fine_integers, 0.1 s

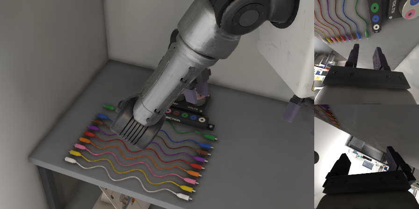R 126 -67 983, -36 61 -71, -31 -79 -52, 94. L 329 167 985, -25 -13 -96, 46 -89 0, 39. Base. Camera -582 568 1827, 71 -22 -66, -29 -96 0
12598,-6709,98300,-24301,2485,5963,9400,32947,16717,98495,29568,7178,-4206,3853,0,0,0

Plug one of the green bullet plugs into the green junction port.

12597,-6707,98307,-24299,2486,5961,9400,30825,15037,96093,27750,8824,-6796,3103,0,-4,4
